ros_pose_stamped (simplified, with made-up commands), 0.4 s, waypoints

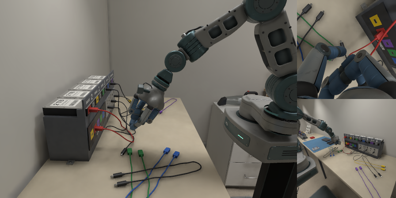R 570 63 130, 53 5 -85, 10 -100 0, 8, tips 0 -13 157, -23 0 95, 0 13 158, 16 0 125. Base. Camera 574 665 434, -9 -94 -33, -100 8 3
pose: {position: {x: 0.5697, y: 0.0625, z: 0.1300}, orientation: {x: -0.961, y: -0.046, z: -0.274, w: 0.014}}
gripper: {position: 0.0078}
thumb: {thumb_x: 0.0000, thumb_y: -0.0133, thumb_z: 0.1573}
index: {index_x: -0.0227, index_y: 0.0000, index_z: 0.0955}
middle: {middle_x: 0.0000, middle_y: 0.0135, middle_z: 0.1577}
ring: {ring_x: 0.0161, ring_y: 0.0000, ring_z: 0.1252}
base: {forward: 0.0000, left: 0.0000, turn_left: 0.000}

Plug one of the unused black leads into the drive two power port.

pose: {position: {x: 0.5511, y: 0.1681, z: 0.0586}, orientation: {x: -0.933, y: -0.114, z: -0.339, w: 0.041}}
gripper: {position: 0.0077}
thumb: {thumb_x: 0.0000, thumb_y: -0.0128, thumb_z: 0.1572}
index: {index_x: -0.0237, index_y: 0.0000, index_z: 0.0983}
middle: {middle_x: 0.0000, middle_y: 0.0126, middle_z: 0.1571}
ring: {ring_x: 0.0200, ring_y: 0.0000, ring_z: 0.1205}
base: {forward: -0.0001, left: 0.0000, turn_left: 0.000}
